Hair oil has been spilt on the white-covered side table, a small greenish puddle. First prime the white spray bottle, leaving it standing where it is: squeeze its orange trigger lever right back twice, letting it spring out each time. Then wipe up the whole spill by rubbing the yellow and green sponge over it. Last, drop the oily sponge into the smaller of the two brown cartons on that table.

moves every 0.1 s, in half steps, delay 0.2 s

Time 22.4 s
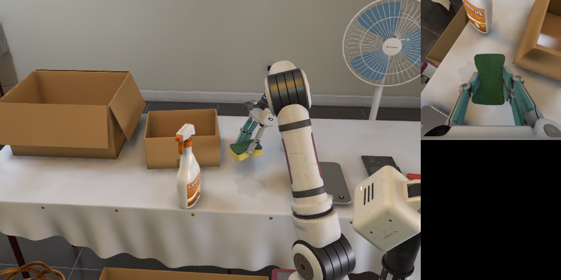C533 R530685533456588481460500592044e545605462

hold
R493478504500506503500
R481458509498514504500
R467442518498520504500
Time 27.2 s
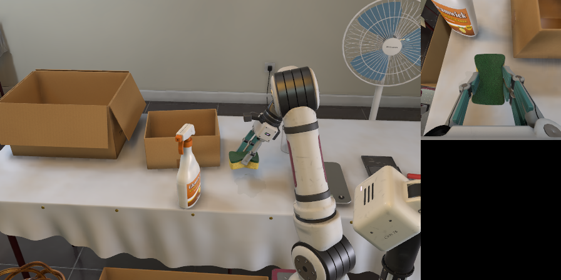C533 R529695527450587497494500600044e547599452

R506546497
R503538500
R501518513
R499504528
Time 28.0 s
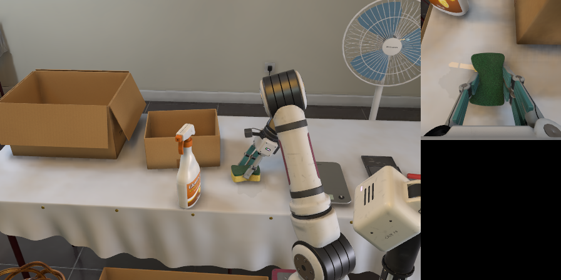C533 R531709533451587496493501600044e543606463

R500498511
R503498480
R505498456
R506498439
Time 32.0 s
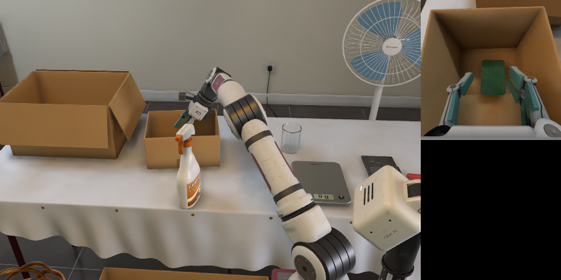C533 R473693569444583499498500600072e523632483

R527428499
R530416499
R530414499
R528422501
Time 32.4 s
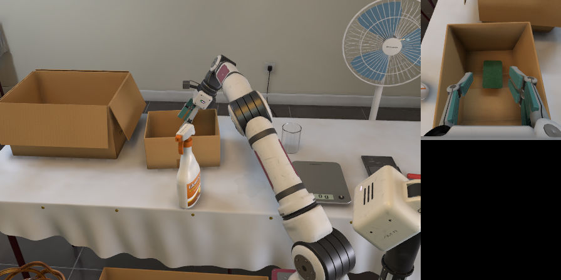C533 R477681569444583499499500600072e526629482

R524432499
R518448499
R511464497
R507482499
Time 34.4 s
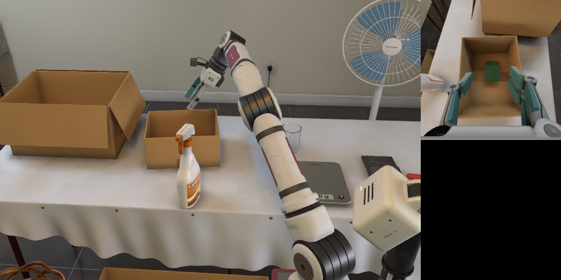C533 R484663569444583499499500600072e532627484

done
